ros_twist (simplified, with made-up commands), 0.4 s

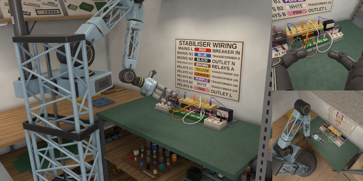R 518 -276 1031, 58 -64 -51, -74 -68 0, 53, tips 0 -39 162, 30 125 157, 0 37 164, -30 125 157. Camera -857 -792 1505, 85 45 -29, 45 -89 -5

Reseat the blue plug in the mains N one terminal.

finished: true
